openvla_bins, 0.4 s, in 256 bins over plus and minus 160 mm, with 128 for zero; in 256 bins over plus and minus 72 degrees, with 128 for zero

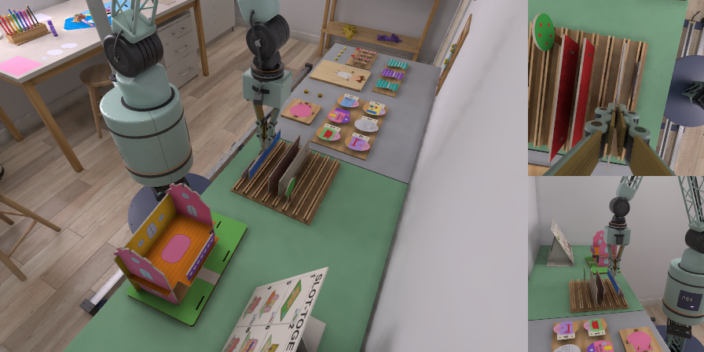R 7 -117 1001, -1 68 73, -89 -33 30, 3. Base. Camera 790, 2 -68 -73

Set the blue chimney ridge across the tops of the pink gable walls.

107 122 84 129 104 101 0 128 128 128
